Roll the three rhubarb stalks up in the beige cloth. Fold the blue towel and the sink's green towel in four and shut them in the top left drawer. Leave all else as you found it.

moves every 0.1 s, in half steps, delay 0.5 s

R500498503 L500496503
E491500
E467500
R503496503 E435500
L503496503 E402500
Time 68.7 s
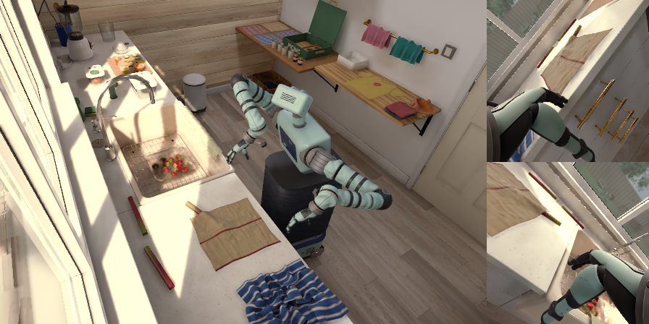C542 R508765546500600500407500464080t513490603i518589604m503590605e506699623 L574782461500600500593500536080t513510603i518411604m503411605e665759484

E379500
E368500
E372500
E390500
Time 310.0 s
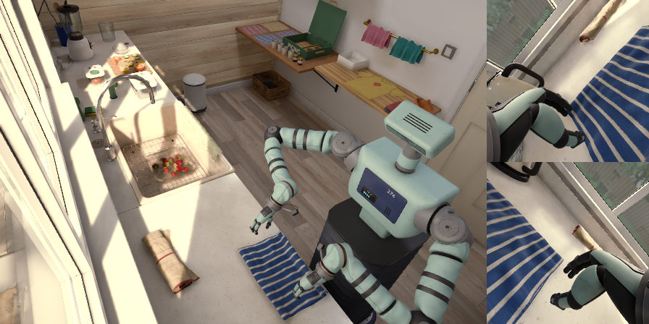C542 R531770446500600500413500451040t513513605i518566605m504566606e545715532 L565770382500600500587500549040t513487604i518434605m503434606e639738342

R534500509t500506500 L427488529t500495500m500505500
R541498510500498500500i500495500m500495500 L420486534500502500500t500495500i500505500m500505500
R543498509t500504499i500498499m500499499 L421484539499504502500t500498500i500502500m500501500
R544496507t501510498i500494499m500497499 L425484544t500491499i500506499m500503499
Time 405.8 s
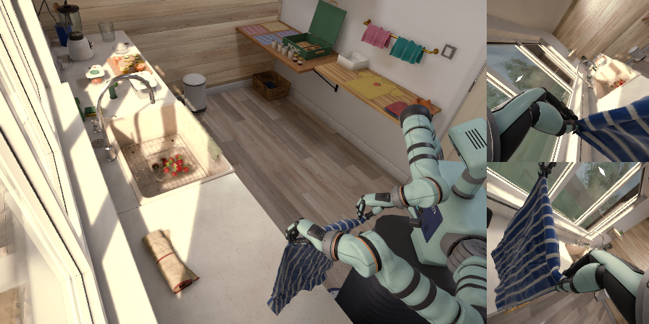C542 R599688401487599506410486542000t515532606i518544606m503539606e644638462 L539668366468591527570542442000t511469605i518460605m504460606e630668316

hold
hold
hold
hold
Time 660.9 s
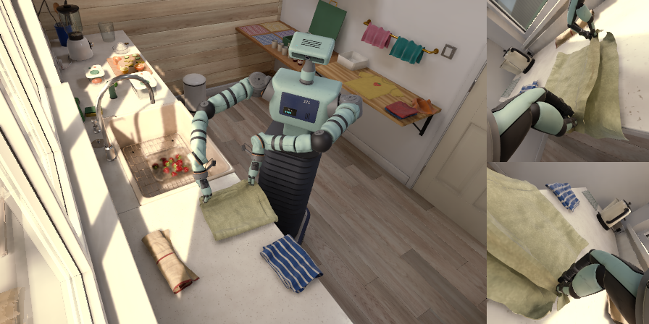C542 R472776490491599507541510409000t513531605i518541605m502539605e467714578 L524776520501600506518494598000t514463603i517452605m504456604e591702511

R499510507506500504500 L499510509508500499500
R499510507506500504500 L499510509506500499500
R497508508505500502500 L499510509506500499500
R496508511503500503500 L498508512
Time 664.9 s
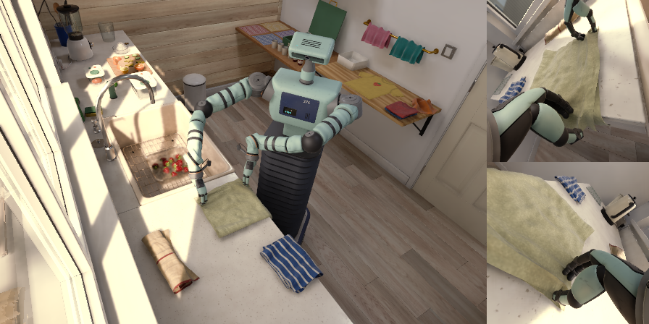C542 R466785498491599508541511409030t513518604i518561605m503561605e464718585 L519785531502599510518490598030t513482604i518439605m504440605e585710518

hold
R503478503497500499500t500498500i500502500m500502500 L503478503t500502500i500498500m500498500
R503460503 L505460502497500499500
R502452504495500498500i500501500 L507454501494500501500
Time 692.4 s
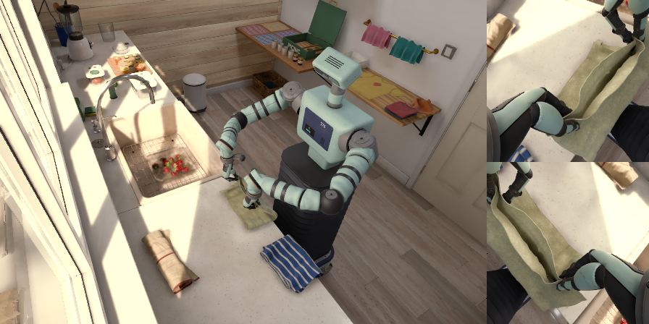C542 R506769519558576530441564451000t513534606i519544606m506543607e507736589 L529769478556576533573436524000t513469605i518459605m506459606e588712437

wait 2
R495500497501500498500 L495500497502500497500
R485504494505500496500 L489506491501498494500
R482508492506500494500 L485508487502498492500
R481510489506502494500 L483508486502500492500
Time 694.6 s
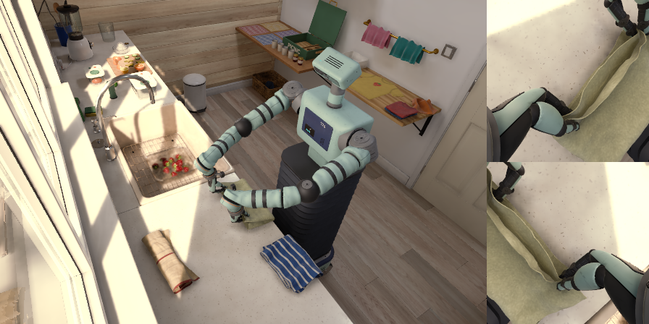C542 R492780511571558540455581463000t513534606i519544606m506543607e513728564 L517780470571558539555419519000t513469605i518459605m506459606e572718455

R504496505
R506494506
hold
hold
hold
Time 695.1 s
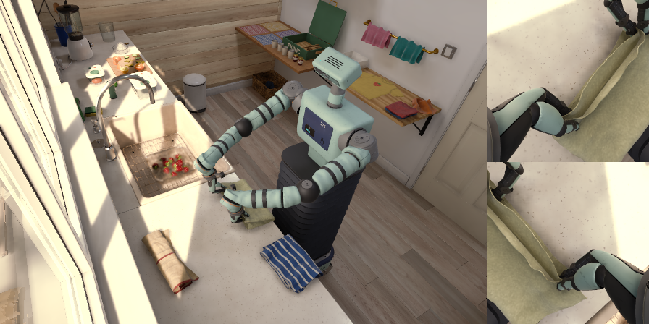C542 R492780511571558540455581463000t513534606i519544606m506543607e513728564 L517780470571558539556419519000t513469605i518459605m506459606e572718455

Rt502523491i497485493m498492495 L505496503t502479491i498512494m498507496
R504496505t500508497i498497498m498501498 Lt501492497i500500499m498497499
R506496506t500491499i499511500m498511499 L506496501t500507499i500486501m498485501
R506494506t499484499i499516500m500516499 L508496502t500513500i498481501m499484500
R507494504t500481498i499516499m500516499 L508494502t500515500i499481500m499485500
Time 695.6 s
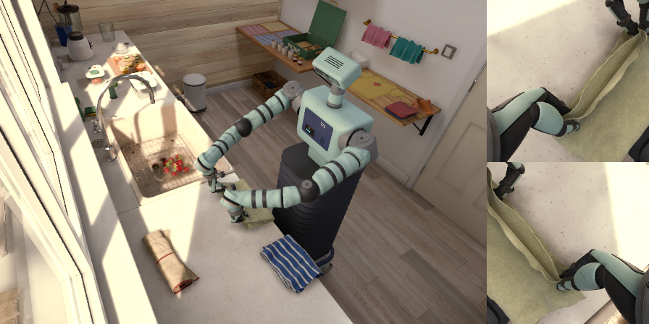C542 R493780512571558540455581463000t513534606i519544606m506543607e512729565 L517780470571559539556419519000t513469605i518459605m506459606e572718455

R509494505t500488499i499509499m500510500 L507494504t500510500i499490499
R508494507t500495499m500504500 L507494504t500503500i499497500
R506494506i500499500 L507494504
R507494504 L507494504
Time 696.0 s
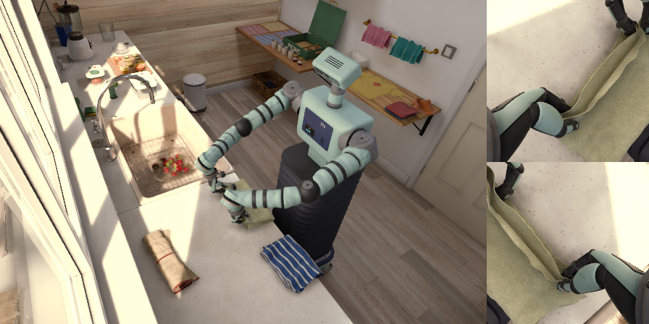C542 R493780512571558540455581463008t513530605i518551606m503551605e512729566 L518780470571559539556419519010t513472604i519450606m504449606e573718454

R507494504
R506494506t500501501 L506494501
R504494505 L506494501
R505494503 L505494503
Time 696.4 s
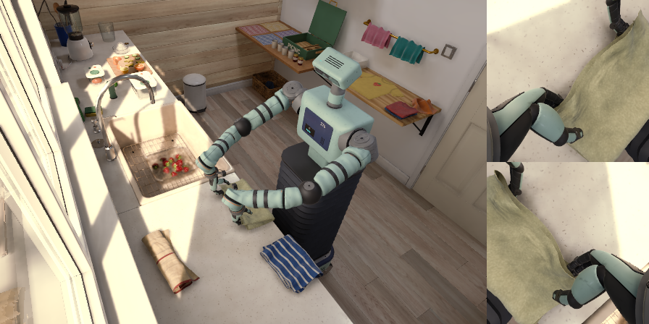C542 R494779513571558540455581463029t513518604i517560605m503560605e512730568 L519779471571559539556419520028t513481604i518440605m503441605e574718453

R503492502
R498492499 L498494499
R493492496 L493492496
R486492492 L486492492
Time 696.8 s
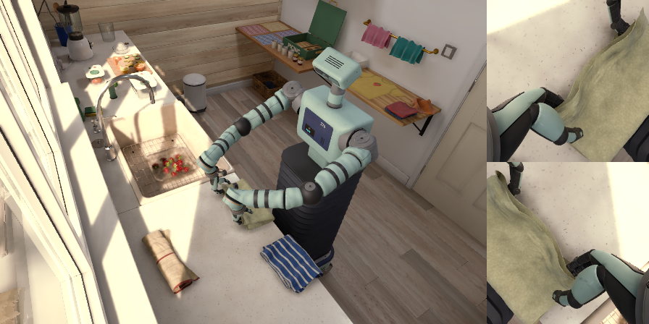C542 R495779513571558540455581463028t513519605i518559605m503560605e511731569 L520779471571559539556419520028t513481605i517440606m503440605e574718452

R478492490 L479492488
R477492487 L476492489500500500500
R479490488 L478492490
R483488493 L484490491
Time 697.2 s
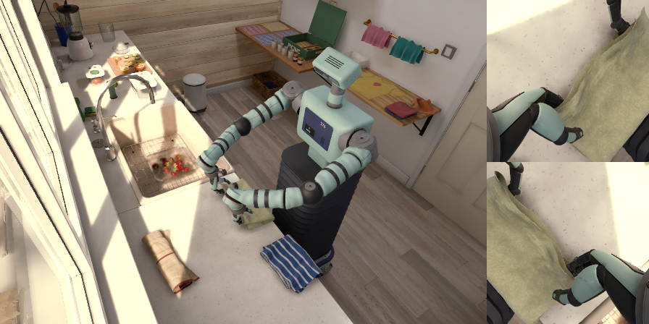C542 R494778513571558540455581463028t513519605i518559605m503560605e511729568 L519778471571558539556419519028t513481605i517440606m503440605e574717453

R492488498e529446443 L492488493
R503486499498498503500e500500500 L499482497497502505500
R504478505496498511500e468552563 L507478500494502510500
R501470514491498520500e462564589 L512472500488502516500
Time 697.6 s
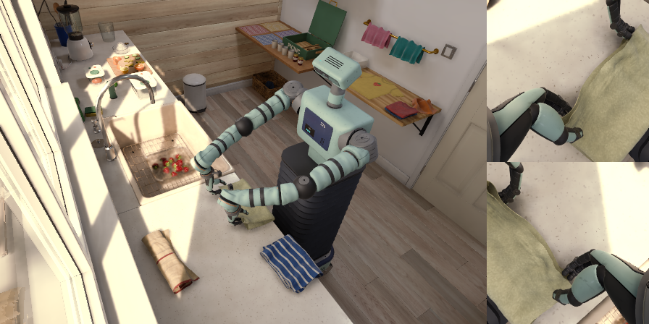C542 R488777509571558540455581463028t513519605i518559605m503560605e514721557 L513777468571558540555419519028t513481605i517440606m503440605e567716462

R504466521488496525500e468548583 L513464498485504522500
R507462520487496527500e477534572 L515462497484506528500
R506460517484494528500 L516460496483506529500
R505460515483494529500 L515460495483506529500
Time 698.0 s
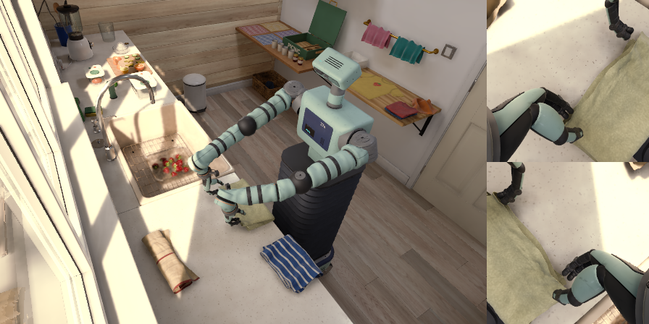C542 R487774508568561540452579461028t513519605i518559605m503560605e514721557 L512774466569562538559422520028t513481605i517440606m503440605e568715460

R504462514486494529500 L512462495484506528500
R502468513488496525500 L513468498486506524500
R503476511489496519500 L510476499489504519500
R503486506494498510500 L505486499494502510500
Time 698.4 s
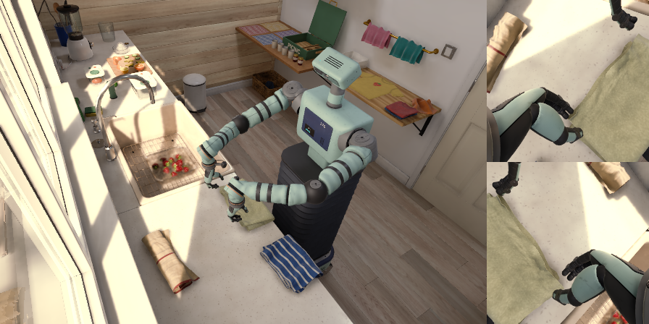C542 R486767511552578534439562451028t513519605i518559605m503560605e508730575 L514767465556578526574438527028t513481605i517440606m503440605e579709444

R501494503
L502496501
hold
hold
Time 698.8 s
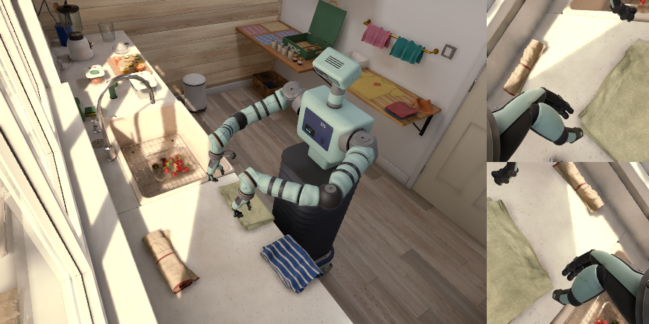C542 R486761514534590527430543443028t513519605i518559605m503560605e507732584 L516761463541590514585457530028t513481605i517440606m503440605e587705437

hold
E493501
E475505
L502498501 E447510
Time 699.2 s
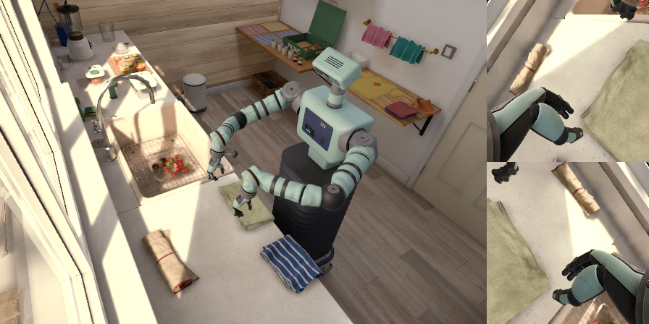C542 R486761514533591527430542443028t513519605i518559605m503560605e506732585 L516761463540591514586458530028t513481605i517440606m503440605e588705436

E416517
E388522
E365527
E351530
E344531
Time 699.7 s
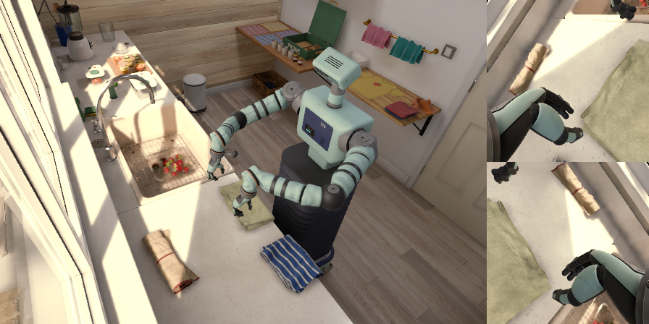C542 R486761514533591527430542443028t513519605i518559605m503560605e506732585 L516761463540591514586458530028t513481605i517440606m503440605e588705436

E346531
E358529
E378525
E405519
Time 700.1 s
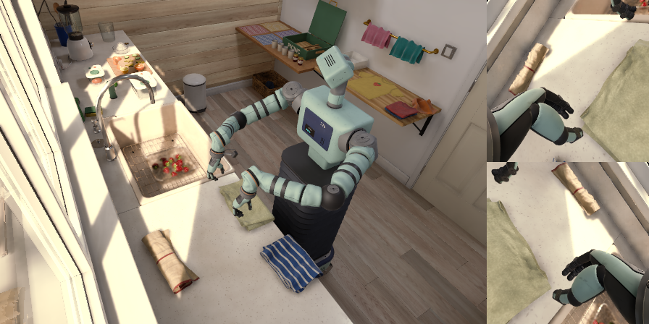C542 R486761514533591527430542443028t513519605i518559605m503560605e506732584 L516761463540591514586458530028t513481605i517440606m503440605e588705436

E437512
hold
hold
hold
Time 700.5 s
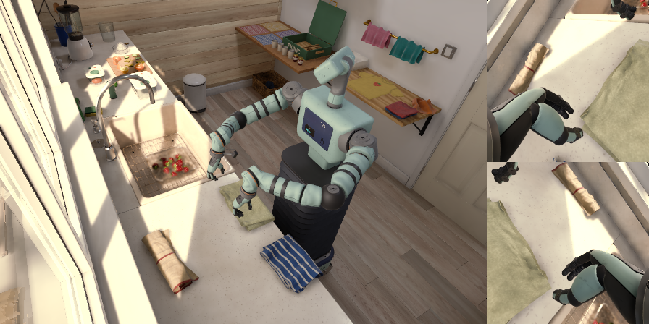C542 R486761514533591527430542443028t513519605i518559605m503560605e506732584 L516761463540591514586458530028t513481605i517440606m503440605e588705436

hold
hold
hold
hold
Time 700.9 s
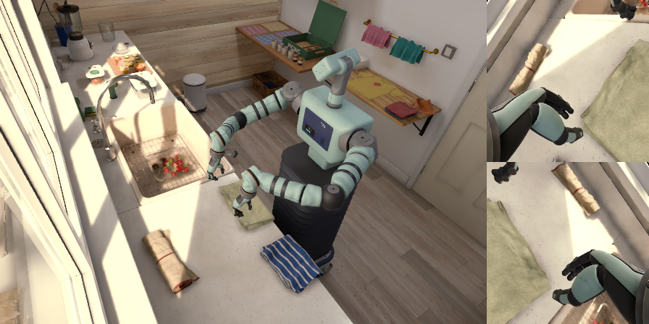C542 R486761514533591527430542443028t513519605i518559605m503560605e506732584 L516761463540591514586458530028t513481605i517440606m503440605e588705436

E507500
E525499
E553497
E584494
E612492
E635491
E650490
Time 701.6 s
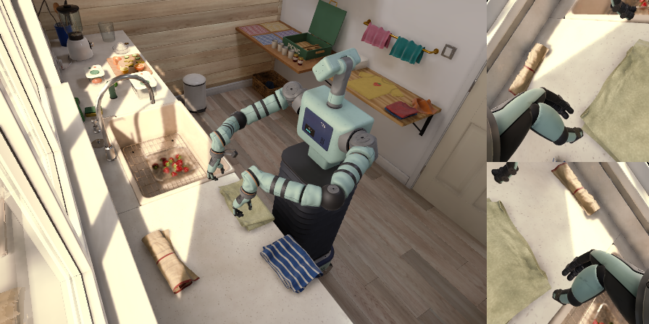C542 R486761514533591527430542443028t513519605i518559605m503560605e506732584 L516761463540591514586458530028t513481605i517440606m503440605e588705436

E656489
E653489
E642490
E622492
